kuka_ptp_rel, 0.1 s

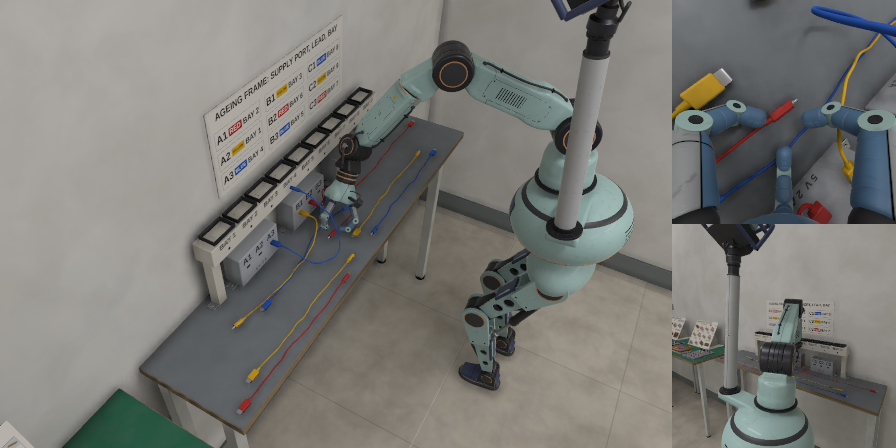R joints -26 53 84 -128 -32 133, 499 387 12, 2 53 -85, 87 40 27, 44, tips 0 -28 132, 24 14 132, -29 17 133. Torso joints 278. Base. Camera -125 1416 1178, 37 -62 -69, -86 -51 0

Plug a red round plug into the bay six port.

PTP_REL {A1 -0.11, A2 -0.46, A3 0.43, A4 -0.06, A5 0.03, A6 0.16}
GRIP(33.9)
SET_thumb({thumb_x 0.0, thumb_y 1.0, thumb_z 0.5})
SET_index({index_x -0.9, index_y -0.4, index_z 0.4})
SET_middle({middle_x 0.8, middle_y -0.9, middle_z 0.7})
